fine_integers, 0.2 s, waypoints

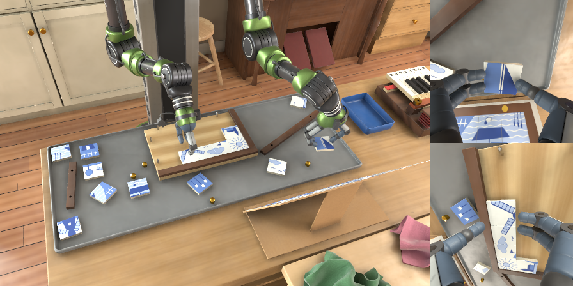R 519 -108 826, 18 0 -98, -98 1 -18, 50, tips 0 -34 131, 12 33 132, -12 33 132. L 641 316 832, 2 -1 -100, 23 97 0, 45, tips 0 30 129, 12 -32 131, -12 -32 131. Base. Camera 1275 -333 1704, -63 26 -73, 35 94 4
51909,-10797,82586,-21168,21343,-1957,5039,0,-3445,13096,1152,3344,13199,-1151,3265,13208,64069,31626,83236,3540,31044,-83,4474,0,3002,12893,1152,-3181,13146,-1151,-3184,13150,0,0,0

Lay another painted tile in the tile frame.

50926,-13224,82819,-20304,22180,-1750,5024,0,-3439,13103,1152,3393,13278,-1151,3275,13198,63383,30367,83942,1315,29995,166,2988,0,1937,12425,1151,-2360,12850,-1151,-2363,12855,-11,11,-2
